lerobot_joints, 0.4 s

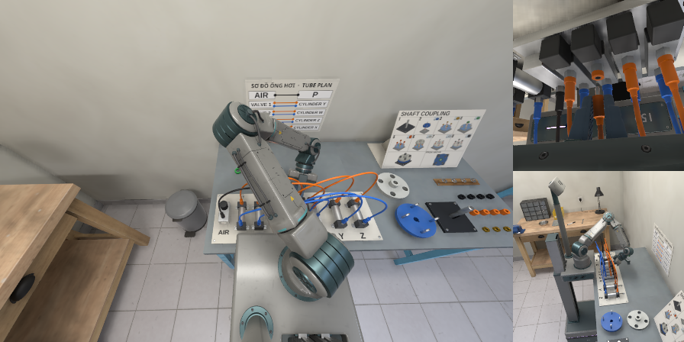R joints -41 62 -62 123 41 83 137, 316 -18 110, -68 17 -71, -24 -97 -1, 12. Torso joints 608. Base. Head 0 54. Camera -4 150 759, 58 0 -81, 0 -100 0
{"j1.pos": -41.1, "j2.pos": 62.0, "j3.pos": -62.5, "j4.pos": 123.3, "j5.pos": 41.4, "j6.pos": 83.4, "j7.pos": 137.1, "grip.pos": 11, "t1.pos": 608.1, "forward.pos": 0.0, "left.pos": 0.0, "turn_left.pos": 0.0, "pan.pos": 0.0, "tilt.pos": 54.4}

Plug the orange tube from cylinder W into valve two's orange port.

{"j1.pos": -40.1, "j2.pos": 63.1, "j3.pos": -61.3, "j4.pos": 122.6, "j5.pos": 41.5, "j6.pos": 83.7, "j7.pos": 136.8, "grip.pos": 0, "t1.pos": 608.1, "forward.pos": 0.0, "left.pos": 0.0, "turn_left.pos": 0.0, "pan.pos": 0.0, "tilt.pos": 54.3}
